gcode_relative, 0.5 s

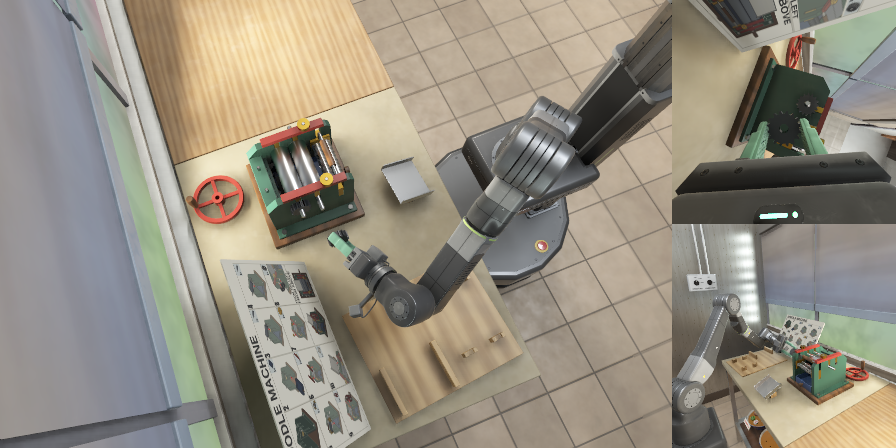R 640 81 129, 32 -89 -34, 43 -18 88, 45. Base. Camera 729 362 1144, -9 -30 -95, -93 37 -3

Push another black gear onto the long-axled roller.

G91 G1 X7.3 Y-50.1 Z10.2 A-9.7 B-0.6 C-0.8 S34.6
